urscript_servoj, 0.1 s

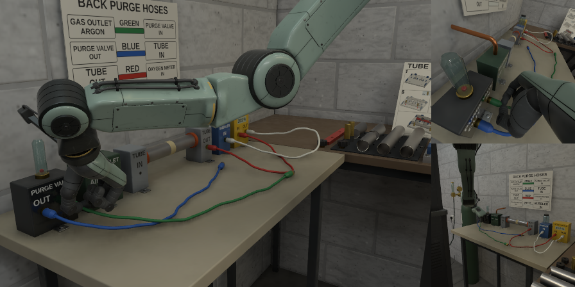R joints -66 39 53 -31 -104 151, 449 506 892, 34 22 -91, 17 -97 -18, 0, tips 22 47 129, 26 64 130, 8 54 78, -14 51 69. Torso joints 723. Base. Camera -215 832 1207, 66 -71 -25, -73 -68 -1
servoj([-1.1526, 0.6750, 0.9240, -0.5458, -1.8150, 2.6353])
rq_move(255)
set_thumb([0.022, 0.047, 0.129])
set_index([0.026, 0.064, 0.130])
set_middle([0.008, 0.054, 0.078])
set_ring([-0.014, 0.051, 0.069])
set_torso([0.723])
set_base([0.000, 0.000, 0.0000])

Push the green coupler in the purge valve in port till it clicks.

servoj([-1.1514, 0.6733, 0.9397, -0.5441, -1.8269, 2.6294])
rq_move(238)
set_thumb([0.022, 0.036, 0.131])
set_index([0.024, 0.077, 0.130])
set_middle([0.008, 0.055, 0.087])
set_ring([-0.014, 0.050, 0.076])
set_base([0.000, 0.000, -0.0012])
